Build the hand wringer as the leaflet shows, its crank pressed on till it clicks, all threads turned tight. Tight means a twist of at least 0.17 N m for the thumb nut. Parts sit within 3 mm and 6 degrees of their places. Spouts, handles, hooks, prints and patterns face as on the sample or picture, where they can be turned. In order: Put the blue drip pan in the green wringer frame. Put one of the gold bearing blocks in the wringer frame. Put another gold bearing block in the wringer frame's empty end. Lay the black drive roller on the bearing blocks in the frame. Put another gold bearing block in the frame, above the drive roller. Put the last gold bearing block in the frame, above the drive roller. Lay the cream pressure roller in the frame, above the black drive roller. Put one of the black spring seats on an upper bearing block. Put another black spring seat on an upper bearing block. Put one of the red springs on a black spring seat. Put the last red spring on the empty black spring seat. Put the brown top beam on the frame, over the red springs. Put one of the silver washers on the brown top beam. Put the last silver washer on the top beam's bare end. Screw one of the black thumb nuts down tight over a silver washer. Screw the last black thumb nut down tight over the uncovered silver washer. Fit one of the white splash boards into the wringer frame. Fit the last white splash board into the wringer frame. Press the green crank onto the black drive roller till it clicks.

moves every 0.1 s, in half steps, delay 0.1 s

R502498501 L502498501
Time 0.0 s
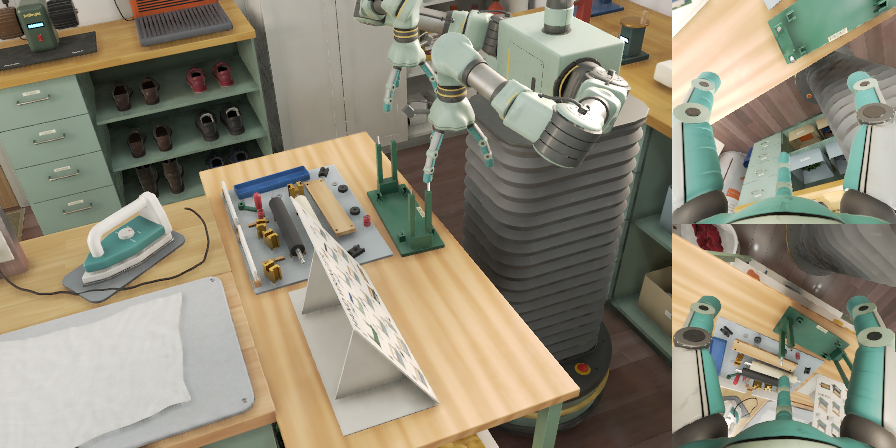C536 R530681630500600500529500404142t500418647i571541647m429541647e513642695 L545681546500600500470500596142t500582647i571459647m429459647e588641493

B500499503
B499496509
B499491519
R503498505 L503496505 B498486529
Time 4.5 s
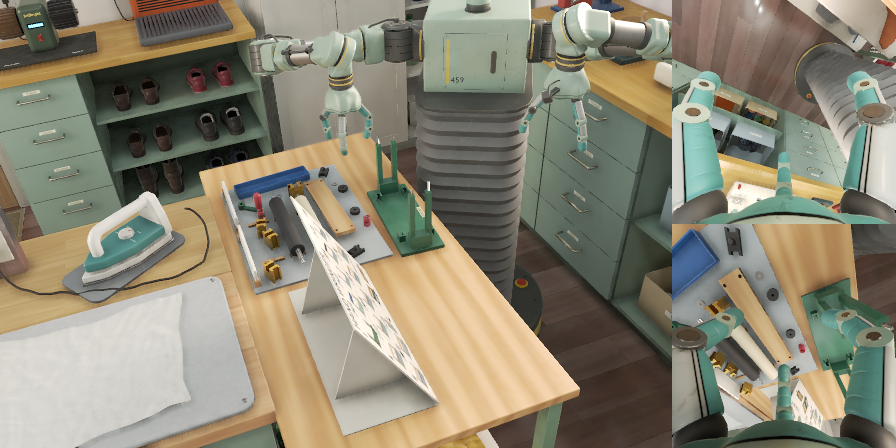C536 R483702613501600500577499436087t500444647i543525647m457525647e438660668 L611681570500600500403500523142t500582647i571459647m429459647e678641581

R381552539499534502500i505503500m495503500
R381552539500534500500
R381552539500534500500
R381552539499534502500
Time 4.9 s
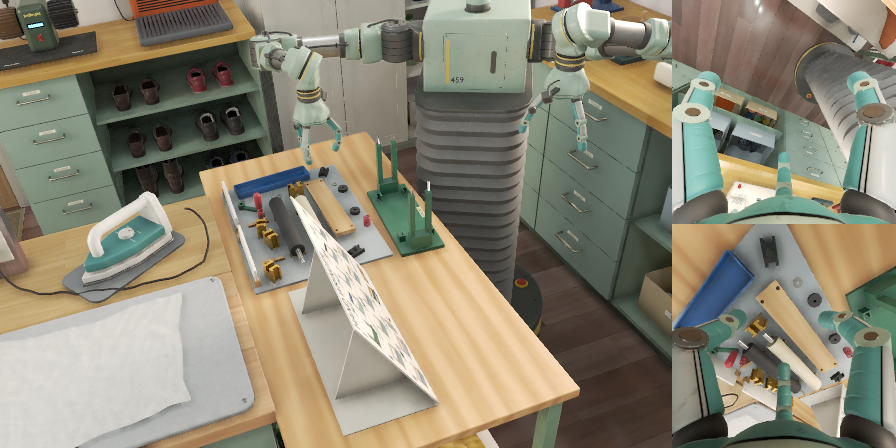C536 R462712620501600500562499422091t500446647i546526647m454526647e436663687 L611681570500600500403500523142t500582647i571459647m429459647e678641581

R383550538499532502500
R397544533499528502500
R415536528499524502500
R438526520499518502500
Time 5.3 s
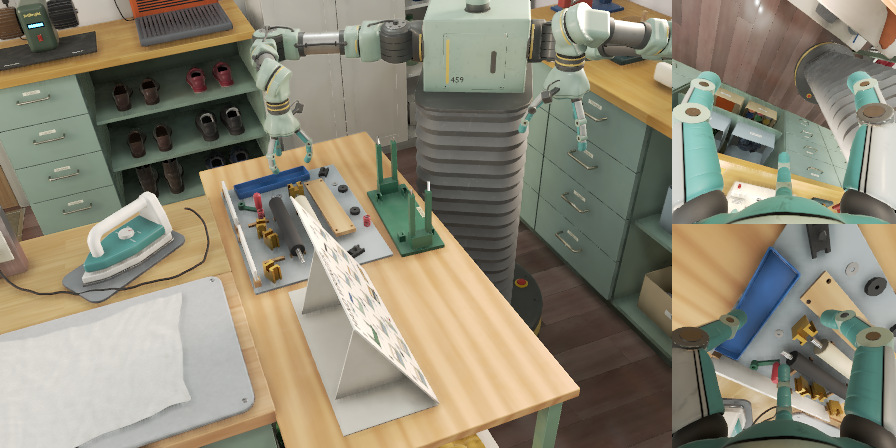C536 R442721626501600500546499411092t500446647i546527646m454527646e438663697 L611681570500600500403500523142t500582647i571459647m429459647e678641580

R454518514499514502500
R473510509
R486506506500506500500
R495500505
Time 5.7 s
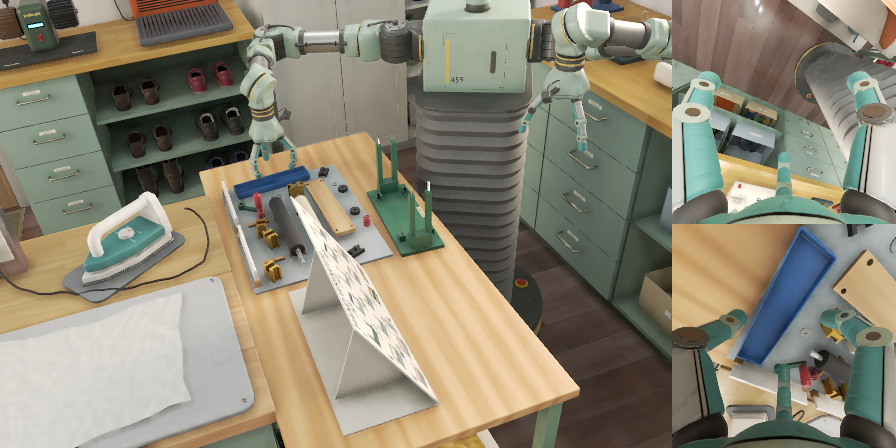C536 R434725628500600500539500408092t500446647i546527646m454527646e438663699 L611681570500600500403500523142t500582647i571459647m429459647e678641581

hold
hold
hold
R502498501
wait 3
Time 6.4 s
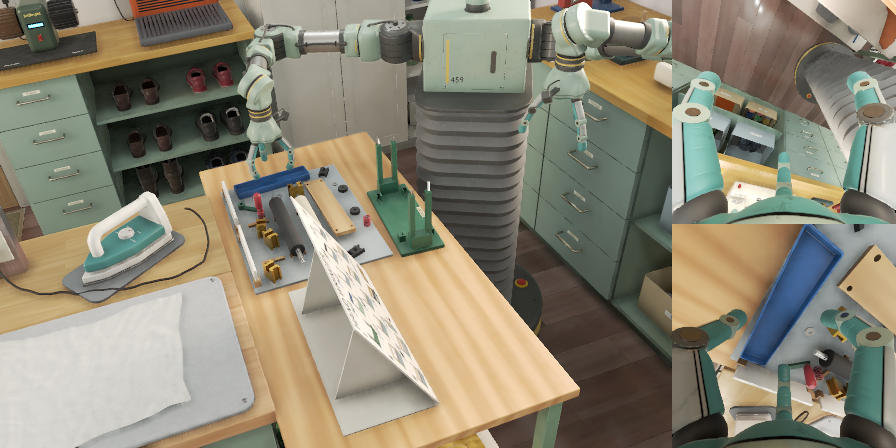C536 R433725628500600500538500408092t500446647i546527646m454527646e438663699 L611681570500600500403500523142t500582647i571459647m429459647e678641581

hold
hold
R503494503
R505492504
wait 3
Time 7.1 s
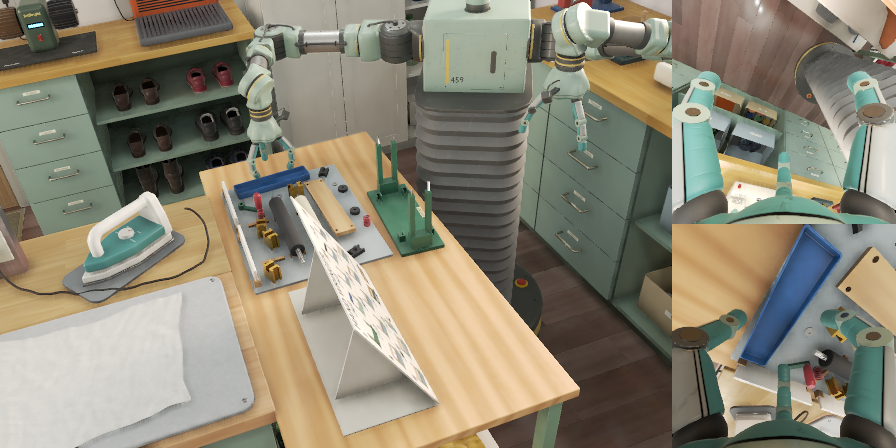C536 R433724628500600500538500408092t500446647i546527646m454527646e438663699 L611681570500600500403500523142t500582647i571459647m429459647e678641581

R502510501
R502526499499500502500
R504542499
R504550499
R504546501
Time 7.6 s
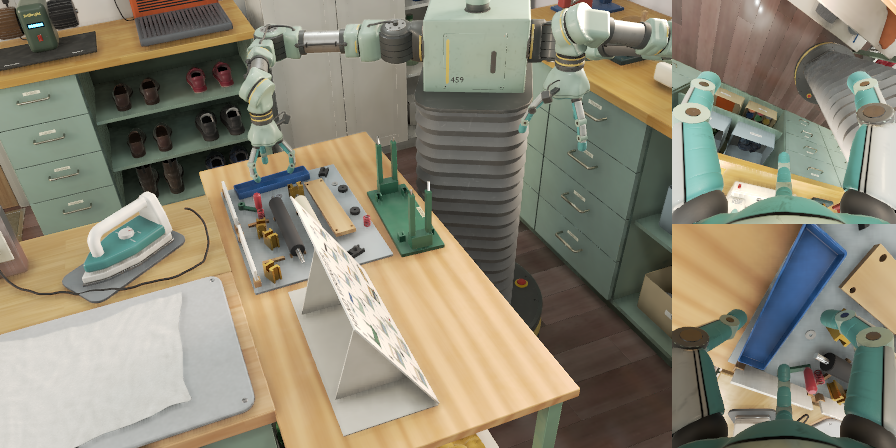C536 R433730628500600500538500408092t500446647i546527646m454527646e438664698 L611681570500600500403500523142t500582647i571459647m429459647e678641581

R502536501
R501524502
R502514501
hold
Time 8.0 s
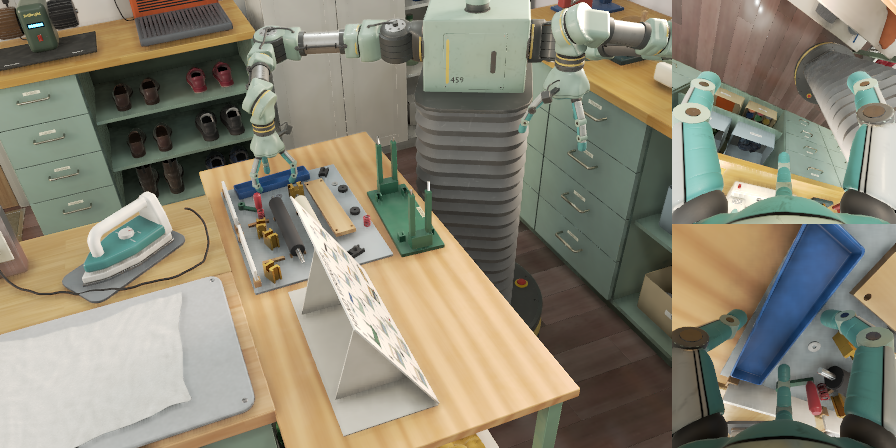C536 R433736628500600500538500408092t500446647i546527646m454527646e438664698 L611681570500600500403500523142t500582647i571459647m429459647e678641581

hold
R503498503
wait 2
Rt500511500i493496500m507496500
hold
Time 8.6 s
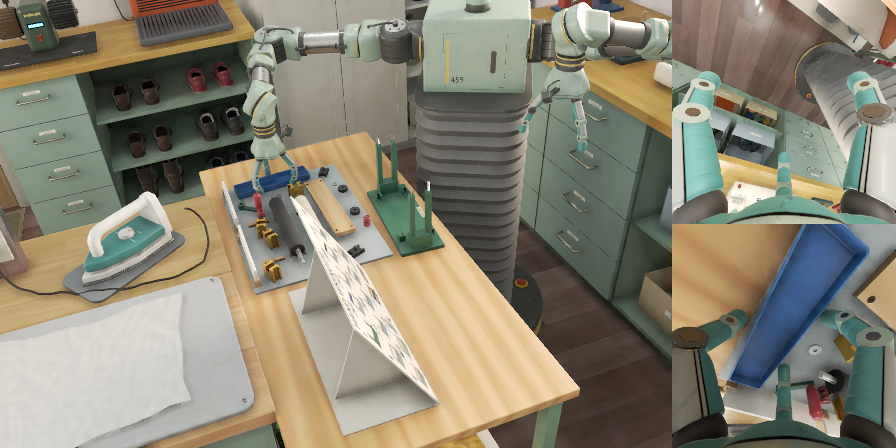C536 R433737628500600500538500408092t500446647i546527646m454527646e438664698 L611681570500600500403500523142t500582647i571459647m429459647e678641581

Rt500510500i493496500m507496500
Rt500507500i494497500m506497500
Rt500509499i494497500m506497500
Rt500511499i494496500m506496500
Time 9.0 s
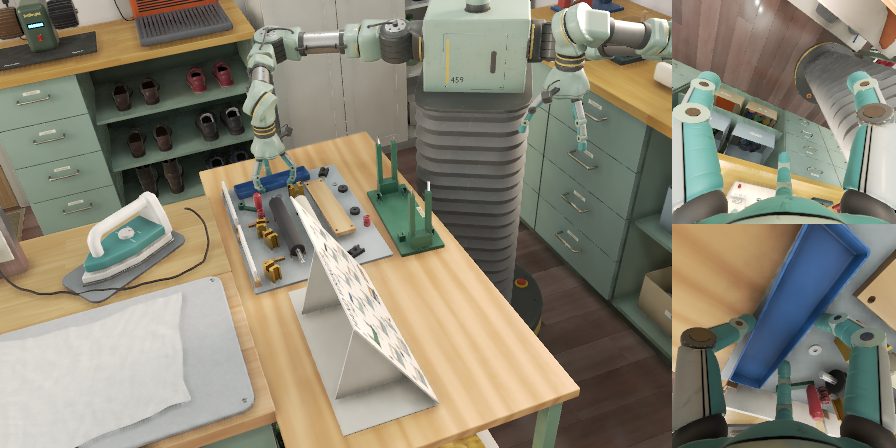C536 R433737628500600500538500408073t500458647i539524647m461524647e438664698 L611681570500600500403500523142t500582647i571459647m429459647e678641581

Rt500512498i494495499m506495499
Rt500512498i495493499m505493499
Ri495491499m505491499
Ri496491499m504491499
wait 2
R502488501
R502474501
R502452501500498500500
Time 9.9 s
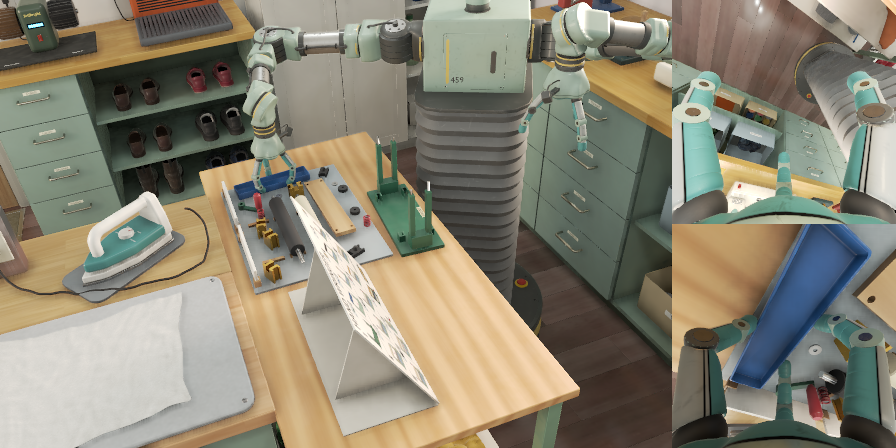C536 R433737628500600500538500408072t500459647i538523647m462523647e438664698 L611681570500600500403500523142t500582647i571459647m429459647e678641581

R506432500500494500500
R526412489500484500500
R550402477500474500500
R575406463500468500500
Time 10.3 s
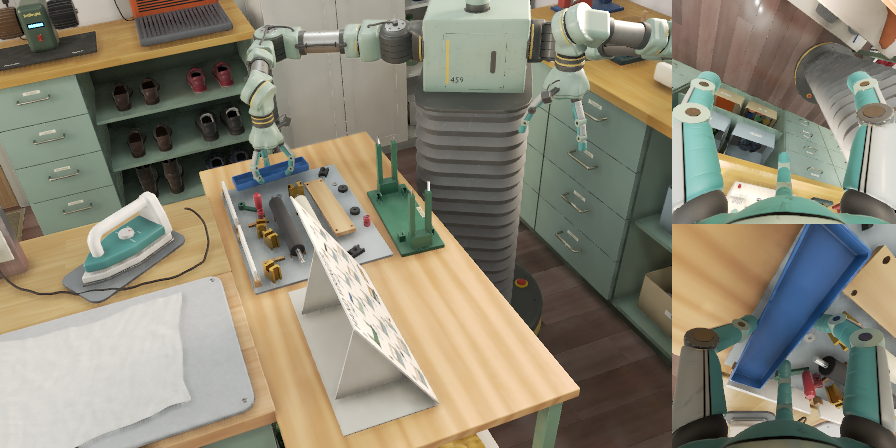C536 R435725627500600500543500410072t500459647i538523647m462523647e438663697 L611681570500600500403500523142t500582647i571459647m429459647e678641581

R592418455500466500500
R602430448500464500500e493494421 Le498498499
R606438447500464500500
R609442446500464500500
